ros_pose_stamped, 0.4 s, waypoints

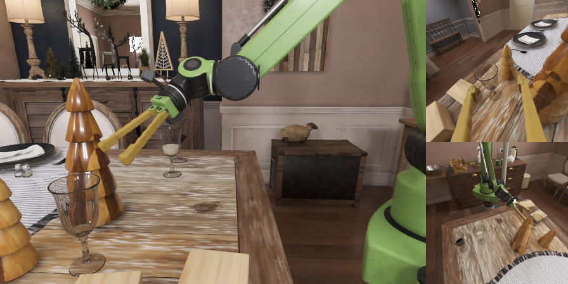R 495 568 207, 0 84 -54, 100 0 0, 96. Camera -39 771 377, 72 -64 -27, -66 -75 -1
pose: {position: {x: 0.4954, y: 0.5684, z: 0.2069}, orientation: {x: -0.622, y: -0.621, z: -0.338, w: 0.336}}
gripper: {position: 0.0956}

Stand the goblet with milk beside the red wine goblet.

pose: {position: {x: 0.4826, y: 0.5867, z: 0.2076}, orientation: {x: -0.610, y: -0.633, z: -0.331, w: 0.344}}
